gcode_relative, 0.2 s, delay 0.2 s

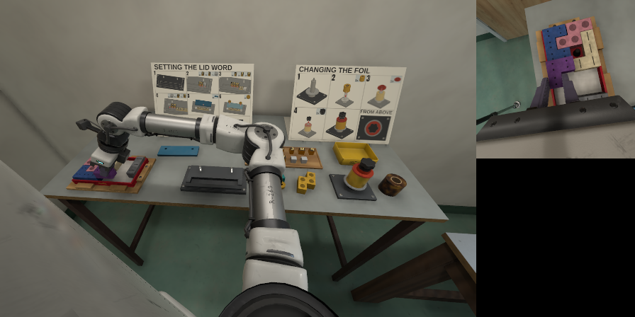R 382 602 74, -24 48 -84, 89 45 0, 26. Base. Camera 241 41 510, 62 36 -70, 50 -87 0

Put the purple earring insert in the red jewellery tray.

G91 G1 X-0.3 Y0.8 Z-8.0 A0.0 B0.0 C0.0 S22.0
